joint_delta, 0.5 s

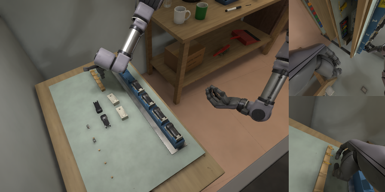R joints -14 28 69 -3 -84 142, 181 -603 40, 1 -12 -99, -75 -65 7, 3, tips 16 33 108, 22 60 110, 5 44 74, -11 40 66, -27 37 59. L joints -6 -9 46 63 -86 21, 100 -61 41, -45 -80 40, -11 50 86, 10, tips 15 -34 124, 22 -59 125, 5 -59 125, -12 -60 122, -31 -61 110. Torso joints 661. Base. Camera 716 -111 707, -56 -27 -78, -37 93 -5

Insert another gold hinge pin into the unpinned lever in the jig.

R534486442473533492499t500500501i500499500m500500500r500499500l500500500 L499500500500500500499t500500500i500500499m500501499r500500500l500499500 B500500500
